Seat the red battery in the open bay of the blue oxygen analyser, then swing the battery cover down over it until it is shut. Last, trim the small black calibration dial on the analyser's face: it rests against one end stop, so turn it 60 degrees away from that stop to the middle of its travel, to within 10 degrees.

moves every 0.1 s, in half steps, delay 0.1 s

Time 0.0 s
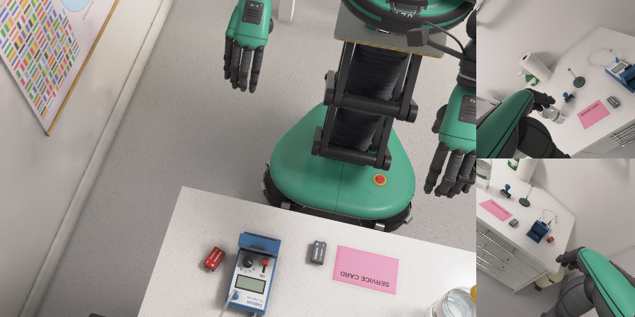C560 R512701416500600501477501403096t515488623i521606624m504606625r487607622l472604602e474698497 L584686356500600499523501597096t515512623i521394624m504394625r487393622l472396602e663677402

hold
Rm500498500
Ri498500500m500481499r500489501l500498501
Ri496500500m500456485r500458494l502476507
Ri495500500m502445462r502437467l506446496
Rm502459456r503449447l507439468
Ri498500500m502483469r502477457l505461455
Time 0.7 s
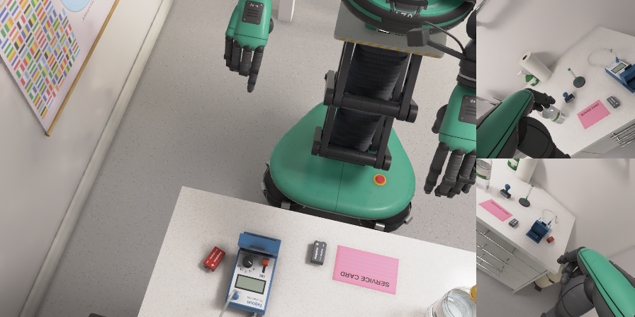C560 R512701416500600501477501403073t515488623i516605624m505548591r489543590l477550597e474698497 L584686356500600499523501597096t515512623i521394624m504394625r487393622l472396602e663677402

Rm501496487l501489465
Rm500499494r500500496l500500486
Ri500499500m500500496r500501495l500501493
R494508487499502498500t500506501i500494501m500500497l501501496
R487518466498504494500t500511501i500489501
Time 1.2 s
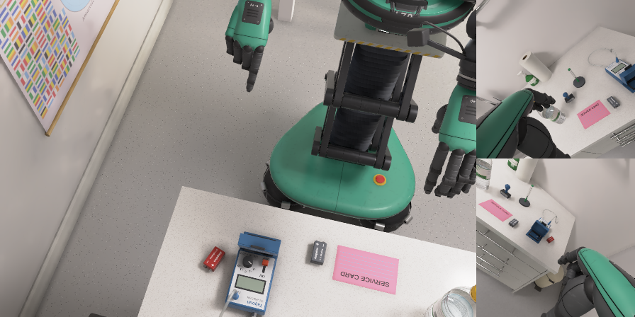C560 R511702415500600501476501403069t515489623i516603624m506544575r490540567l478539560e474698497 L584686356500600499523501597096t515512623i521394624m504394625r487393622l472396602e663677402

R477530446497506490500t500512501 L500500500
R473536433497506490500t500506500i500493500
R470540429495508489500
R472540429495508489500t500509501i500489501m500500498r500500499l500500499
R470540429495508489500t500502500i500499500m500500499r501500500l500500501
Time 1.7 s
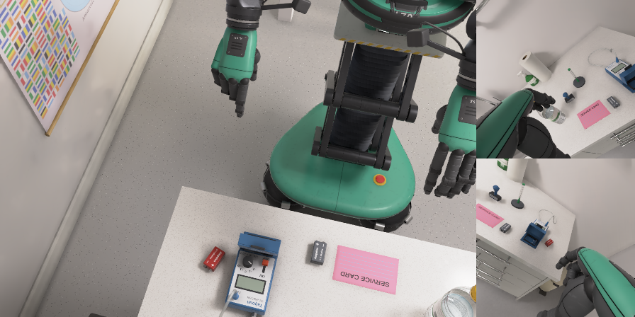C560 R505711400509600498471501404050t515501624i516590625m506544574r490540566l479539559e475704491 L584686356500600499523501597096t515512623i521394624m504394625r487393622l472396602e663677402

R473540431495508491500t500501500m500500501r501500500
R471538431495508491500m500500501r500500501l500500501
R471538433494508491500r499500500
R472536435494508491500
R474536437494508491500
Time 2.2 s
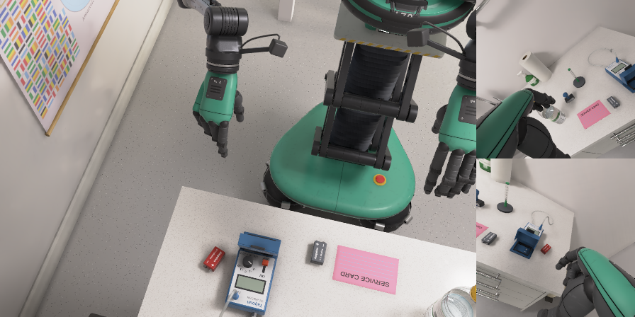C560 R499721383517598495465501406050t515503624i516591625m506544574r490540566l479539560e477711482 L584686356500600499523501597096t515512623i521394624m504394625r487393622l472396602e663677402

R475534438495508491500
R475534438495508491500
R475532440494506491500
R475532440494506491500
R476532442494506491500
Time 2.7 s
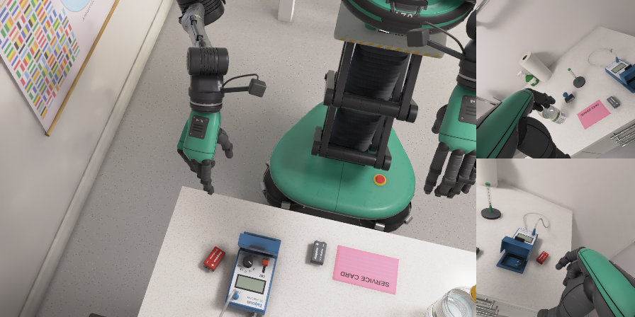C560 R493730367525596490460501408050t515503624i516591625m506544574r490540566l479539560e481716473 L584686356500600499523501597096t515512623i521394624m504394625r487393622l472396602e663677402

R476530444494508493500
R477530446494508493500
R479530446494508493500e518504466
R477528446494506493500
R478526448494506493500
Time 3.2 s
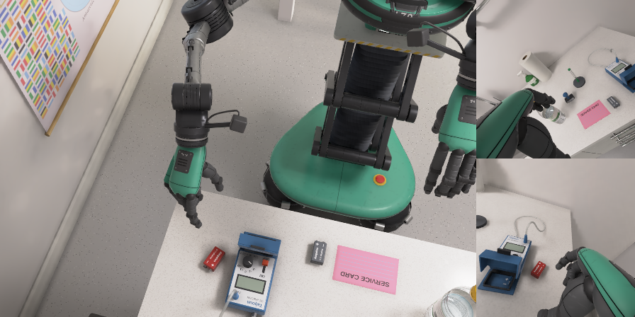C560 R488738353530594485455501411050t515503624i516591625m506544574r490540566l479539560e486718464 L584686356500600499523501597096t515512623i521394624m504394625r487393622l472396602e663677402

R481526451494506493500
R483524455494506493500
R485522459495506495500
R484520463496506495500
R488514472497504497500
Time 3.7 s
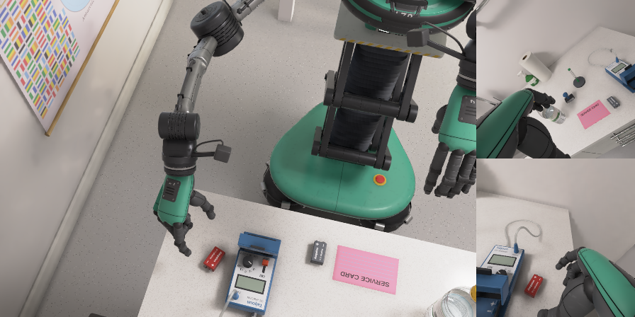C560 R483744342535592481451501413050t515503624i516591625m506544574r490540566l479539560e492718455 L584686356500600499523501597096t515512623i521394624m504394625r487393622l472396602e663677402

hold
hold
hold
hold
hold
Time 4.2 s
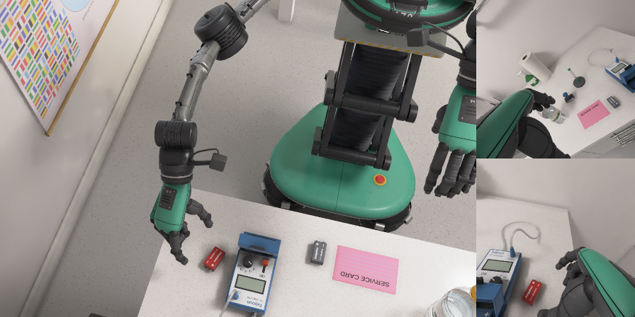C560 R483745341535591480450500413050t515503624i516591625m506544574r490540566l479539560e493718453 L584686356500600499523501597096t515512623i521394624m504394625r487393622l472396602e663677402

R500502500i500497500
R506512498t500505500i500493500
R513526494
R522540490500502500500i500493500
R526550489t500504500i500494500
R526546489t500504500i500494500
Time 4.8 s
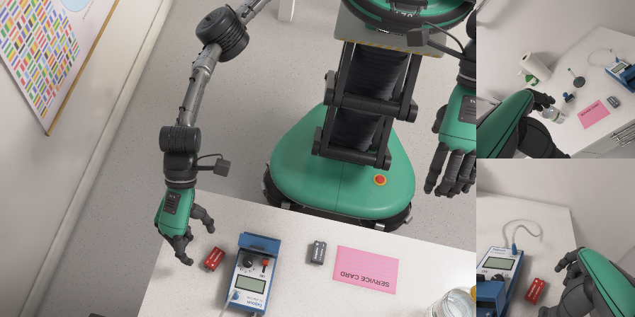C560 R486751339535591480449500414041t515507624i516582625m506544574r490540566l479539560e495721453 L584686356500600499523501597096t515512623i521394624m504394625r487393622l472396602e663677402

R520536488i500495500
R514524492t499504500i499496500
R511516495t500504500i500496500
Rt500504500i500496500
R502502499t500504500i500496500
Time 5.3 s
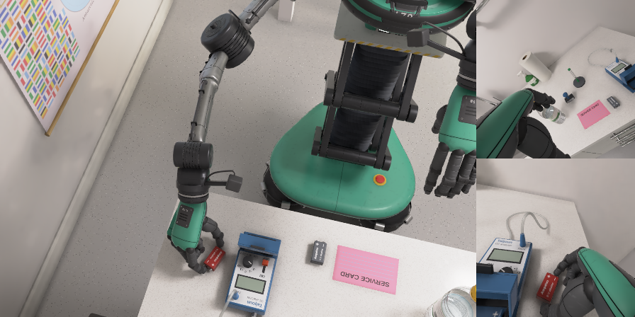C560 R490759337535591480449500414031t515513624i515575625m506544574r490540566l479539560e497723452 L584686356500600499523501597096t515512623i521394624m504394625r487393622l472396602e663677402

Rt500505500i500501500
Rt500504500i500497500l500500499
Rt501510499i501490499m500500497r500500497l500500497
Rt501516498i502483497l501500497
Rt501517497i502484496m500500497r500500497
Rt501519497i502482496m500500497r500500497l501501497
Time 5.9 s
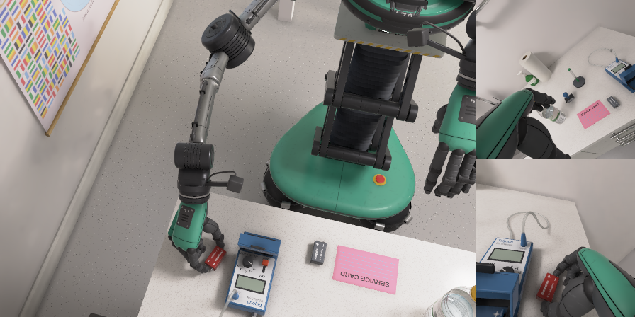C560 R490759337535591480449500414028t515515625i516573625m506544571r490540563l479539557e497724452 L584686356500600499523501597096t515512623i521394624m504394625r487393622l472396602e663677402

Rm500500497
R500492500m500500497r500500497
R500478500498502501500m500500497r500501497l500500498
R505460511498518499500
R512444530495542495500m500500497r500501497l500501498
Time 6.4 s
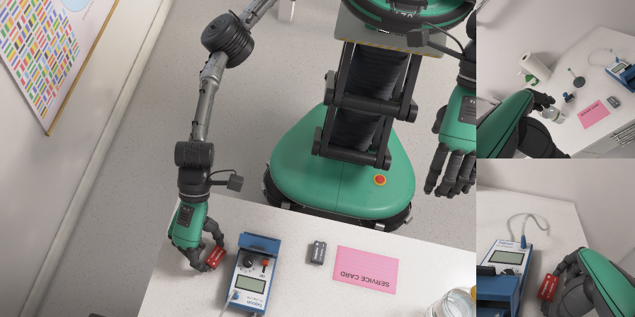C560 R490755338534591478446500416028t515515625i516572625m506544567r490541559l479540554e496723453 L584686356500600499523501597096t515512623i521394624m504394625r487393622l472396602e663677402

R522444550492562494500
R527454561490572494500m500500497r500501498l500501498e472514549
R534472565489576497500
R544488561489576497500
R560500546489576499500m500501499r500501499
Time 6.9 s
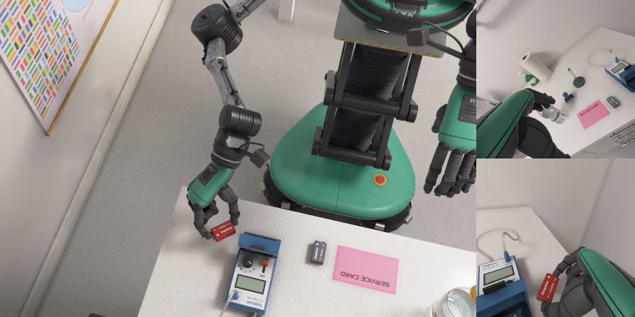C560 R496745351516587453408496461028t515515625i516572625m506544563r490542556l478541551e491728463 L584686356500600499523501597096t515512623i521394624m504394625r487393622l472396602e663677402

R577506525489576499500
R584506504490570501500
R581506492492558502500
R567504488495544504500e573498432
R551502490497532503500
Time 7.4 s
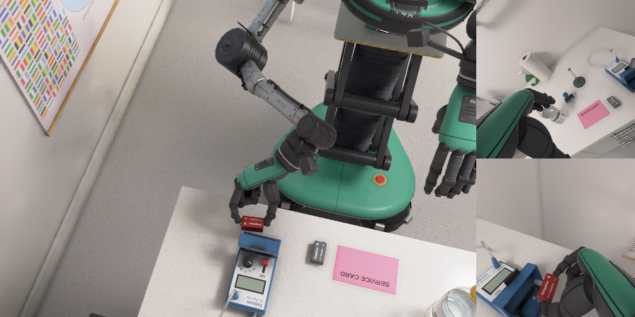C560 R514746352487582444401494514028t515515625i516572625m506545563r490542556l478541551e508733448 L584686356500600499523501597096t515512623i521394624m504394625r487393622l472396602e663677402

R529500494499520502500
R514500498500510500500
hold
hold
hold
R498508494503498503500
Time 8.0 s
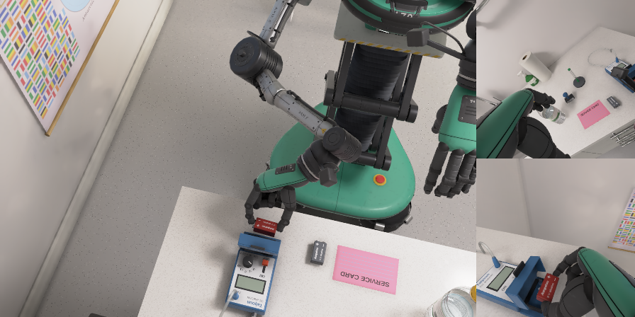C560 R517746352481581445403493523028t515515625i516572625m506545563r490542556l478541551e513732444 L584686356500600499523501597096t515512623i521394624m504394625r487393622l472396602e663677402

R497516488505496505500
R497524480505494505500
R496524478503496503500
R497522482
R497516488501498502500
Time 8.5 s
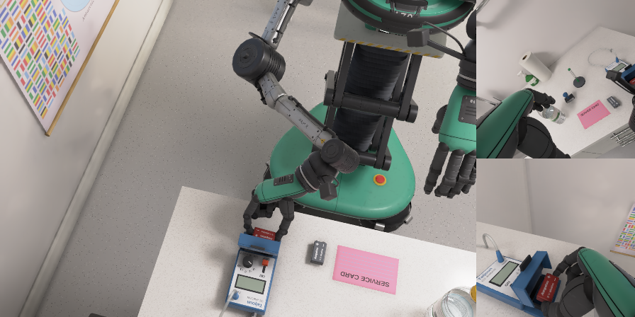C560 R516751347480583447403489520028t515515625i516572625m506545563r490542556l478541551e515732443 L584686356500600499523501597096t515512623i521394624m504394625r487393622l472396602e663677402

R498510492
R499506496
hold
hold
hold
Rt501510499i500491499
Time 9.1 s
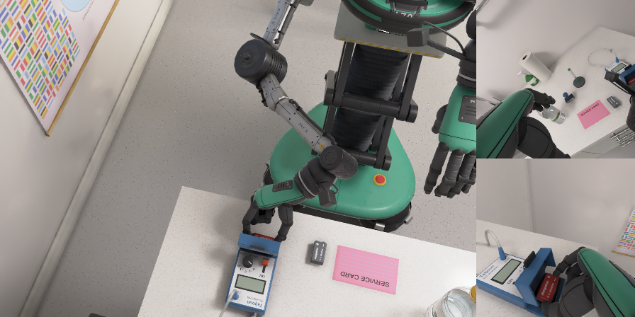C560 R516753346480583447403489519028t515515625i516572625m506545563r490542556l478541551e516732443 L584686356500600499523501597096t515512623i521394624m504394625r487393622l472396602e663677402

Rt500499500i500499500
Ri500501500
Rt500498500i501501500
Rt500498500i500502500
Ri500502500
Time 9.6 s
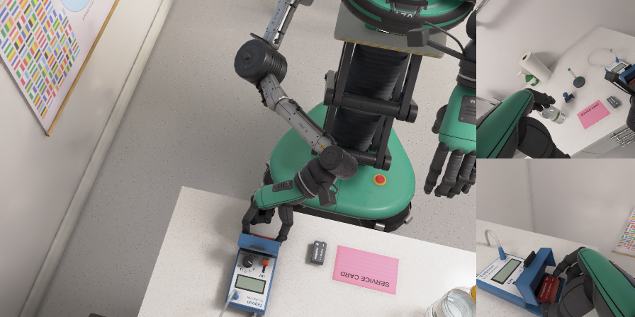C560 R516753346480583447403489519032t515512625i516575626m506545563r490542556l478541551e516732443 L584686356500600499523501597096t515512623i521394624m504394625r487393622l472396602e663677402

hold
Rt500501500i500503500m500499502r500499502l500499501
R501496502t500502500m500499506r500499504l500499503
R502492506t500503500
R505488509498502499500t500502500m500500506
R508484512496504493500r500500502l500500502
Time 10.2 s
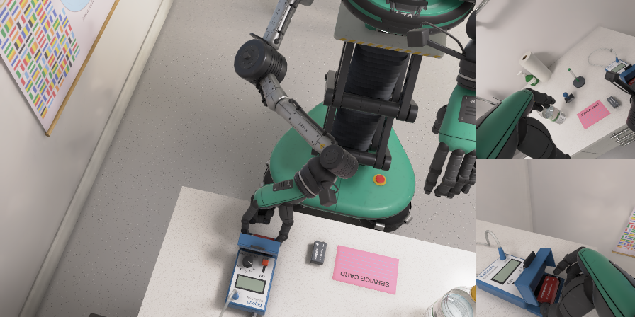C560 R516752347480583447403489519033t515513625i515578626m506544568r490541560l478540554e515732443 L584686356500600499523501597096t515512623i521394624m504394625r487393622l472396602e663677402

R507484511496504493500
R504490505496502495500m500500502r500500503
Rm500500503r500500503l501500502
Rt500501500
Rm500500502r500500502
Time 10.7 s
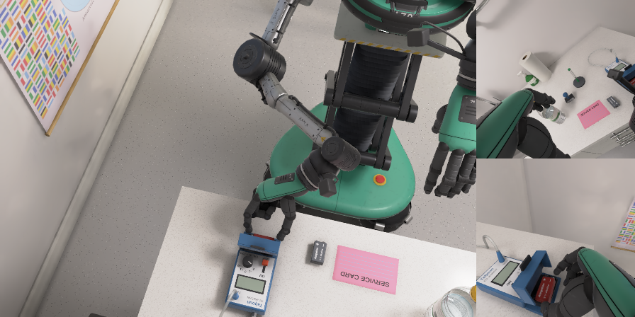C560 R517750348482582445403493522032t515514625i515578626m506544573r490541563l478540556e515733443 L584686356500600499523501597096t515512623i521394624m504394625r487393622l472396602e663677402

R502500501l500500502
R510502506498500492500r500499502
R517506510496500486500
R519510509l500499501
R520512505
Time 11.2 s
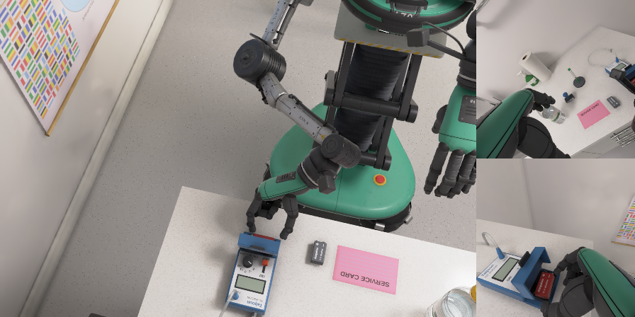C560 R520751350487582444402499522031t515515625i515578626m506544574r490540566l478540559e515735444 L584686356500600499523501597096t515512623i521394624m504394625r487393622l472396602e663677402

R514508496
R504504493
R500500492499500498500l501500500
R498498494
R499492496
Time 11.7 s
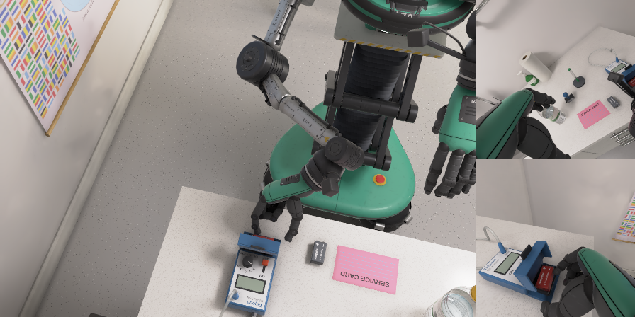C560 R522752348488582444402500522031t515515625i515578626m506544574r490540566l479539559e517735443 L584686356500600499523501597096t515512623i521394624m504394625r487393622l472396602e663677402

R499486496
R497484490
R496488485e501482489
R496496485
R496502486
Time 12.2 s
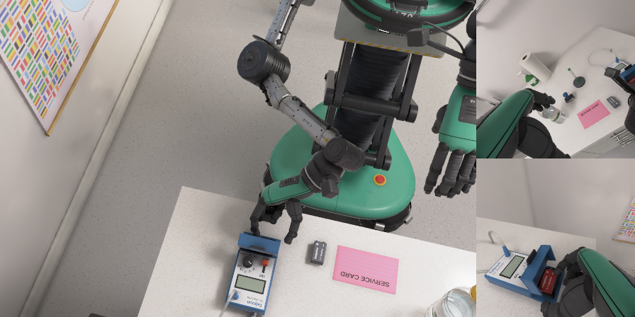C560 R521750346488582444402500522031t515515625i515578626m506544574r490540566l479539559e518732441 L584686356500600499523501597096t515512623i521394624m504394625r487393622l472396602e663677402

R500510494
R499510498
R500512500i499500500
R500510500
R500510500
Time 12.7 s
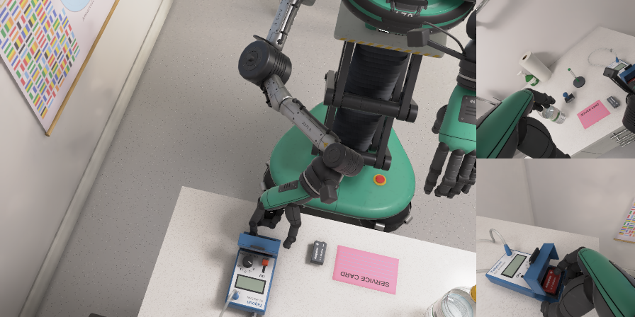C560 R521752345487582444402500522031t515515625i515578626m506544574r490540566l479539559e518732441 L584686356500600499523501597096t515512623i521394624m504394625r487393622l472396602e663677402

R500512500
R500512500502500499500
R500510500
R500502500i499501500
R501494504
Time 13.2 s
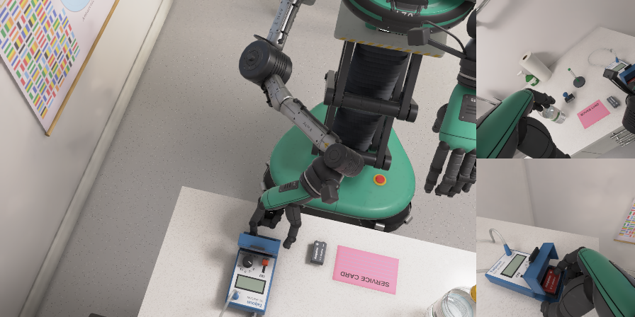C560 R521752345487582444402499522031t515515625i516578626m506544574r490540566l479539559e518732442 L584686356500600499523501597096t515512623i521394624m504394625r487393622l472396602e663677402

R497486513
R496480522
R495486518
R498494509
hold
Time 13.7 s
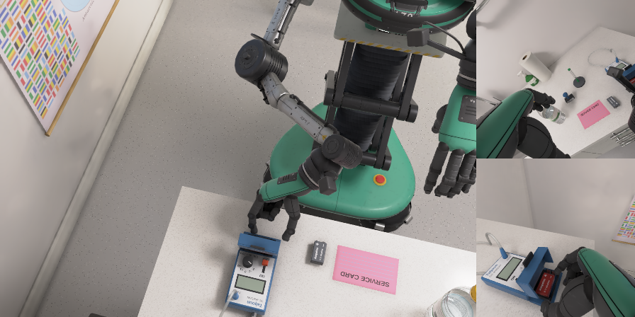C560 R520750348488582444402500522032t515515625i515579626m506544574r490540566l479539559e516733443 L584686356500600499523501597096t515512623i521394624m504394625r487393622l472396602e663677402

hold
hold
R489484505508488500500t500505500i500495500
R480468510518476499500
R475446509531460498500t500505500i500494500
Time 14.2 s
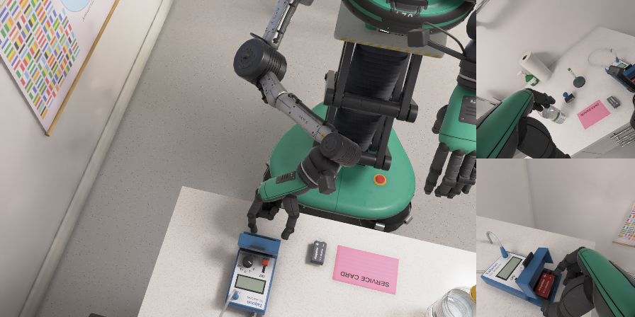C560 R518747349492585448401499514027t515518625i515576626m506544574r490540566l479539559e513731444 L584686356500600499523501597096t515512623i521394624m504394625r487393622l472396602e663677402

R481434499537448500500t500505500i500495500
R483428484541438505500t500504499i500495499
R487436466540434510500t500501500i500498500e485430477
R485454444535434513500t500503499i500495499
R484474426529438515500t500509498i501490498m500500497r500500498l500500498
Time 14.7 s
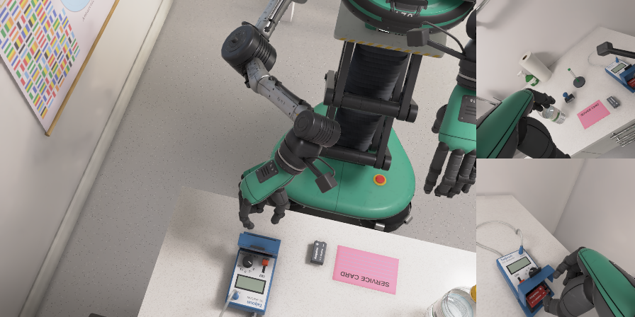C560 R515733344505598479407497464019t515523624i515570625m506544574r490540566l479539559e509717439 L584686356500600499523501597096t515512623i521394624m504394625r487393622l472396602e663677402

R484492419523450515500t499500500i500501500m500500501r499500500l500499500
R487502421519462516500t500497501m500500501r500500501l500500501
R488514435514474513500t500495501
R493524450509482510500
R497538474504490507500
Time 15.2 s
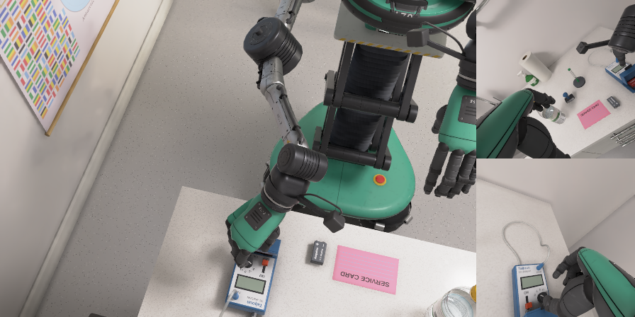C560 R511734328499600498423498436019t515523624i515571625m506544574r490540566l479539560e524702429 L584686356500600499523501597096t515512623i521394624m504394625r487393622l472396602e663677402

R500546494
R503542518
R506528538
R510516551
R511512557e444542536 L501498502
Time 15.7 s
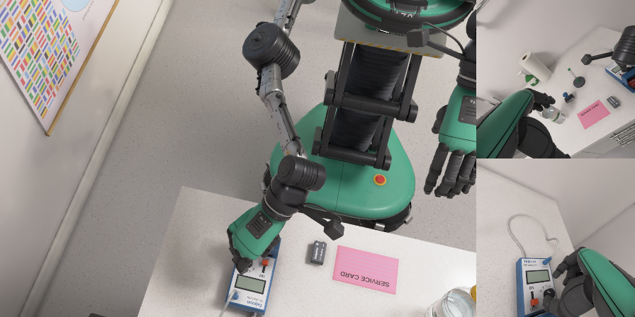C560 R512742332497600497424496435019t515523624i515571625m506544574r490540566l479539560e517711433 L584686356500600499523501597096t515512623i521394624m504394625r487393622l472396602e663677402

R513518555
R511528549
R508532535
R504530522
R503524512
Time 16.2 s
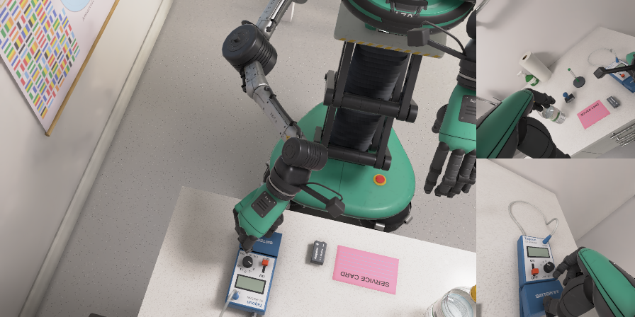C560 R514748343497600497424496435019t515523624i515571625m506544574r490540566l479539560e509720440 L584686356500600499523501597096t515512623i521394624m504394625r487393622l472396602e663677402

R504518505
R501508502
hold
R498496501502496499500
R497486497503488497500
R492476486503468497500
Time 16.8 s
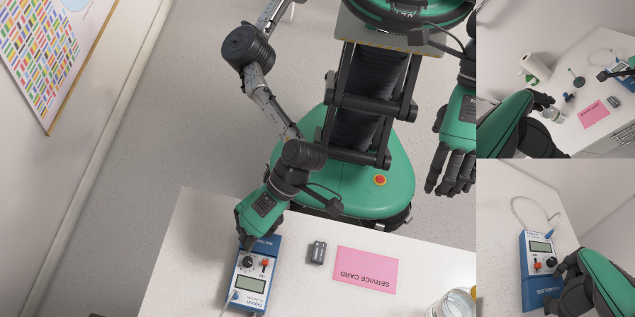C560 R514750343497600498425497434019t515523624i515571625m506544574r490540566l479539560e508720441 L584686356500600499523501597096t515512623i521394624m504394625r487393622l472396602e663677402

R487470476503450497500
R484476471501436498500
R483484469499430498500
R483492469498432501500
R484496471498438501500
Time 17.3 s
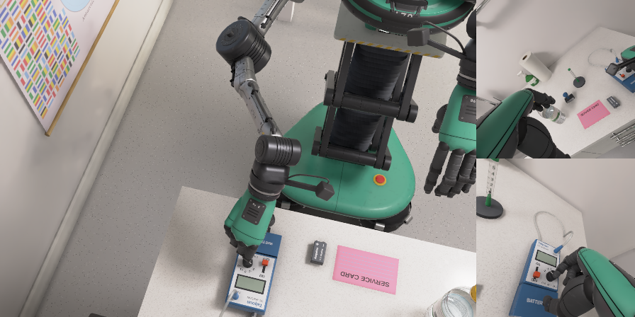C560 R511745337500600501464501407019t515523624i515571625m506544574r490540566l479539560e506716441 L584686356500600499523501597096t515512623i521394624m504394625r487393622l472396602e663677402

R489502476498450501500
R493506481498464501500
R497504488498480499500
hold
hold
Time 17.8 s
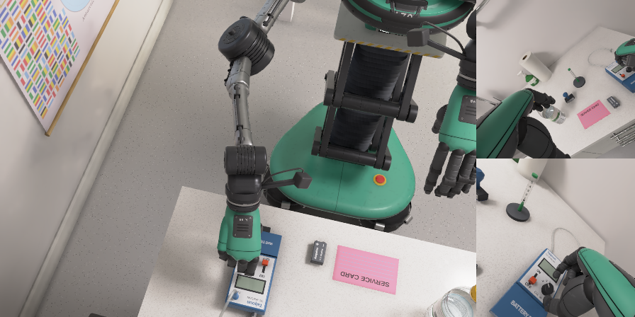C560 R509746332500600500496500400019t515523624i515571625m506544574r490540566l479539560e508714439 L584686356500600499523501597096t515512623i521394624m504394625r487393622l472396602e663677402

hold
R497508503501502502500t500505500i500496500
R495516505501504502500
R495520505i500495500
R499516502t500504500i500495500
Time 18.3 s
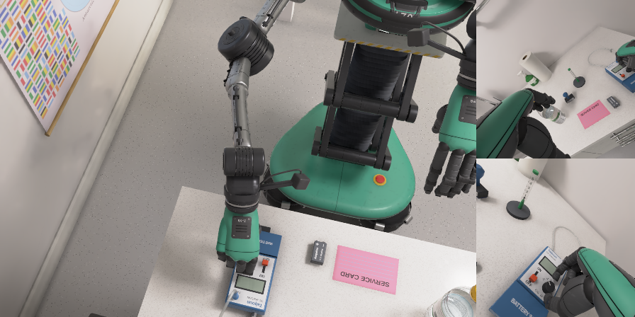C560 R508749333500600500494500400013t515527624i515567625m506544574r490540566l479539560e507715440 L584686356500600499523501597096t515512623i521394624m504394625r487393622l472396602e663677402

R500510500i500495500
Rt499503500i500495500
Rt500503500i499500500
Rt500503500i500501500
R501500502t500501500i500497499
Rt500504498i501492498m500500499r500500498l500500499
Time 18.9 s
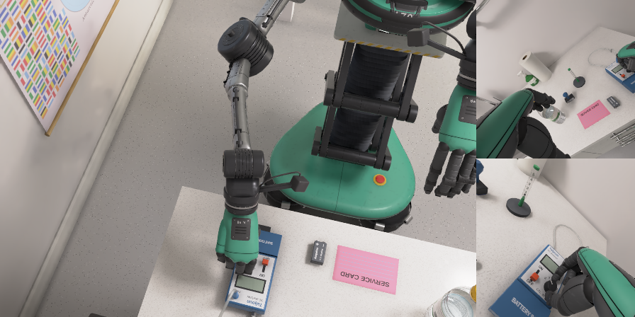C560 R508750333500600500494500400008t515531624i515564626m506544574r490540566l479539560e507716440 L584686356500600499523501597096t515512623i521394624m504394625r487393622l472396602e663677402

Rt501508497i502488497m500500497r500500497l500500497
Rt501509497l501500497
Rm500500497r500500497
R500498500500508500500m500500497r500500497l501501498
R500498500500522500500t500510497m500500497l500500498e496496501
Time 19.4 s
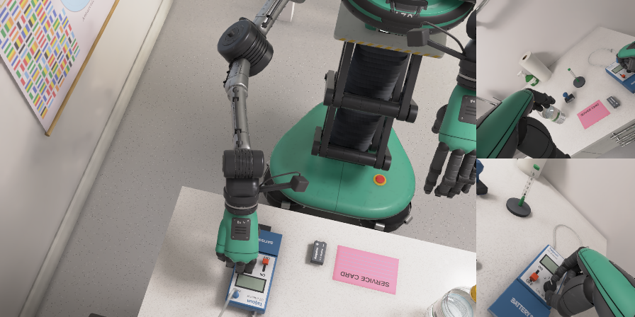C560 R508750333500600500493500400006t516531624i516561625m506544570r491540562l479540556e507716440 L584686356500600499523501597096t515512623i521394624m504394625r487393622l472396602e663677402

R501500502500538500500m500500497r500500497l500500498
R501500502500548500500t501510497m500500497l500500498
R500500500500554500500i501490497m500500497r500500497l500501498
R500500500500558500500m500500497l500501498
R500500500500562500500
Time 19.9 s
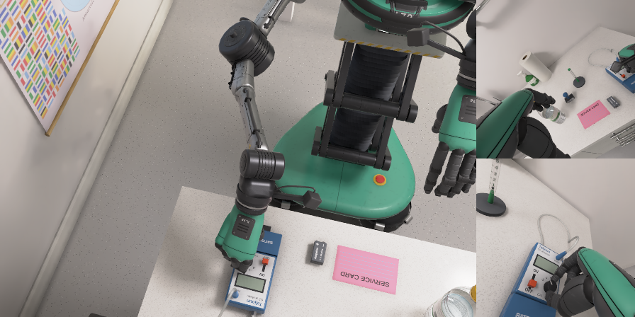C560 R508750333500600500454500411006t515531624i516561625m507544566r491540558l479541553e509716439 L584686356500600499523501597096t515512623i521394624m504394625r487393622l472396602e663677402

R500500500502562499500t502511497m500500497r499501498l500501498
R500500500502560499500
R501502502502558499500
R501502502500552500500m500501499r500502499
R501502502500546500500
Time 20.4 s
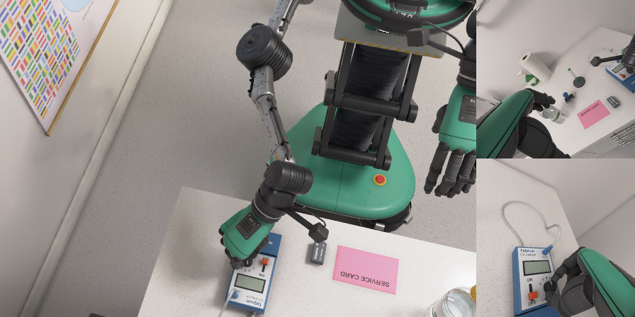C560 R508750334500600500417500445006t515531624i515561625m507544563r490541556l478542551e519712432 L584686356500600499523501597096t515512623i521394624m504394625r487393622l472396602e663677402

R500502500500532500500
R500502500502516499500
hold
hold
hold
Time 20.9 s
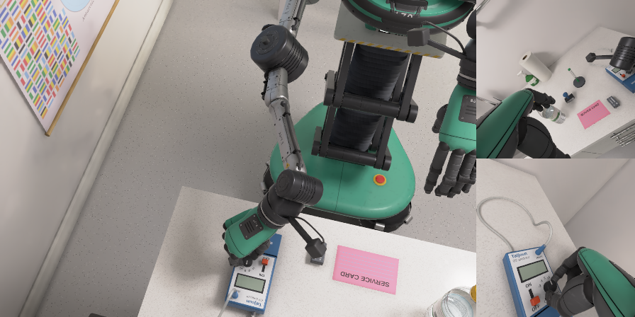C560 R508750334500600500409500458007t515531624i516561625m507545562r490543556l478542551e524709430 L584686356500600499523501597096t515512623i521394624m504394625r487393622l472396602e663677402

Rt501505499i501495499
Rt499500500i500499500
R500502500500500500500t500499500i500501500
Rt500498500i500502500
Rt500498500i500502500
Rt500498500i499503500
Rt500498500
Rt501500500i500503500
Ri500501500
hold
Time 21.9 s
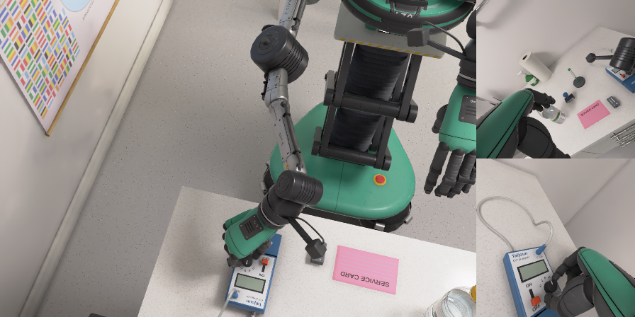C560 R508750334500600500409500458012t515528624i515566625m507545562r490543556l478542551e524709430 L584686356500600499523501597096t515512623i521394624m504394625r487393622l472396602e663677402

R500494500
R501484502
R501470502t499499500i500501500m500499503r500499502l500499501
R502456506m500498507r500499504l500499503
R504442514t500498500i500501500m500499508r500497505l501497504
R505434526i500501500r500499506l501499505
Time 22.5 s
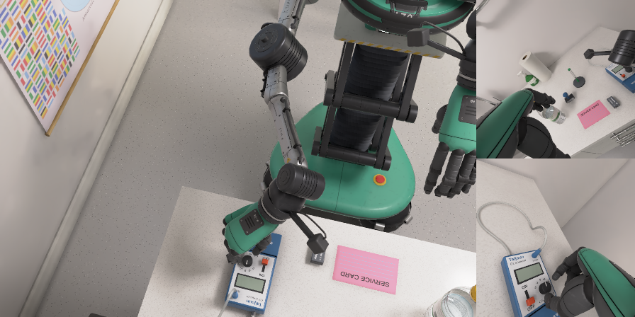C560 R508742335500600500409500458013t515527624i515567625m507543568r490541560l478540554e523707430 L584686356500600499523501597096t515512623i521394624m504394625r487393622l472396602e663677402

R507432533m499501504e464488514
R508436535r500501503l500500503
R509442533m500500502r500500502
R508452529m500500502r500500502l500500502
R505466519m500500502
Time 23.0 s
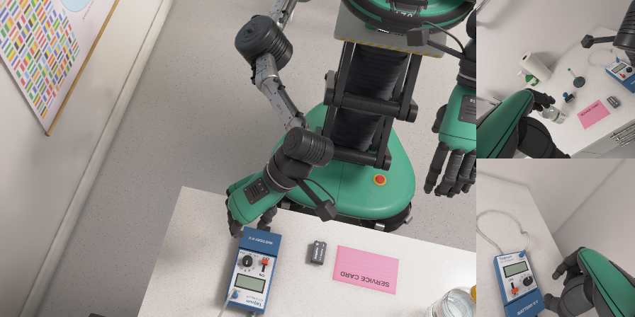C560 R510727342500600500409500458015t515526624i515568625m506543573r490540565l479539558e515705433 L584686356500600499523501597096t515512623i521394624m504394625r487393622l472396602e663677402

hold
R501496502
hold
hold
hold
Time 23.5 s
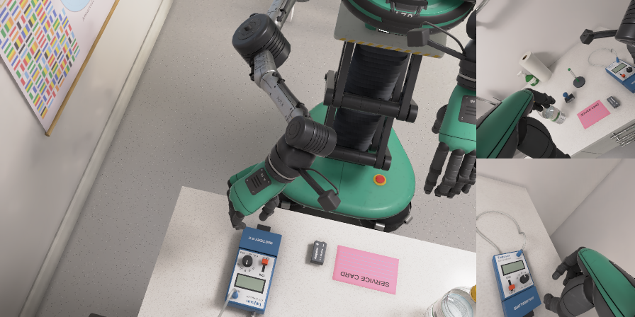C560 R510725343500600500409500458015t515526624i515568626m506544574r490541566l479539559e515704433 L584686356500600499523501597096t515512623i521394624m504394625r487393622l472396602e663677402

hold
hold
hold
hold
hold
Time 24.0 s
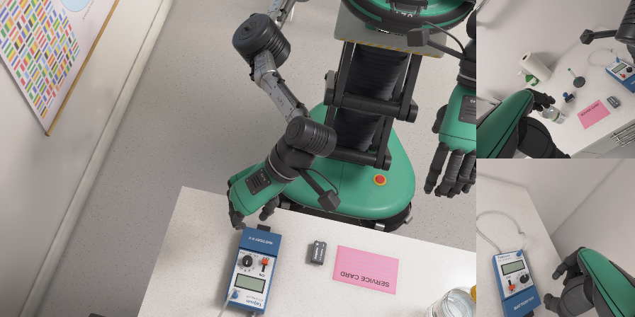C560 R510725343500600500409500458015t515526624i515568626m506544574r490541566l479539559e515704433 L584686356500600499523501597096t515512623i521394624m504394625r487393622l472396602e663677402

done
